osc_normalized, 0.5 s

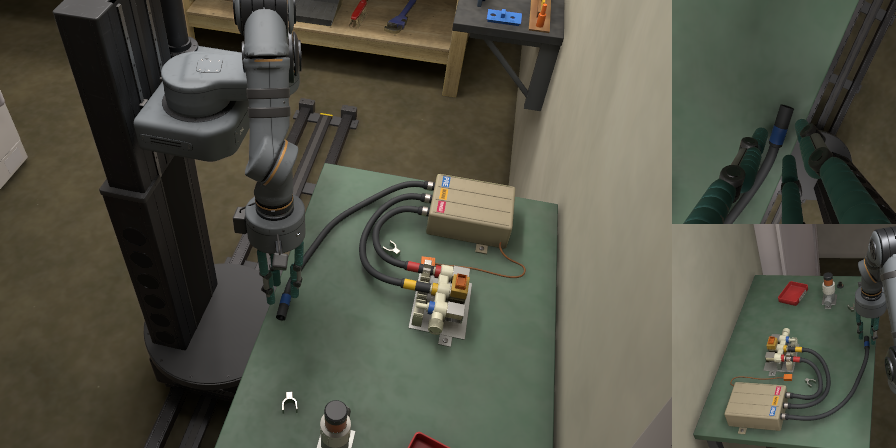R 331 -320 52, 3 -8 -100, -42 -90 6, 37. Camera 599 -1027 1035, -16 66 -73, 97 24 2

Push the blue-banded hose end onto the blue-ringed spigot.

[0.001, 0.000, -0.038, -0.010, 0.017, 0.007, 0.41]
